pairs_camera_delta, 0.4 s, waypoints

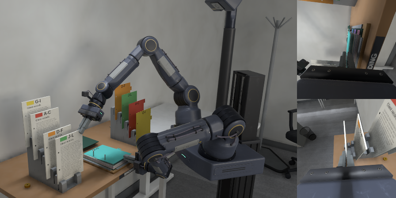R -306 143 1318, -42 83 -38, -82 -17 54, 3. L -113 299 1497, -83 -14 54, 0 97 24, 4. Base. Camera 746, 4 -96 -27

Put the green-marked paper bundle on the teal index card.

R: position x=+84 y=-86 z=+105 rotation rx=-1.7 ry=+0.6 rz=-2.1 grip=-3 | L: position x=+7 y=-57 z=-37 rotation rx=+13.5 ry=-4.8 rz=+18.9 grip=+14 | base forward=+0 left=+0 turn_left=+0.0
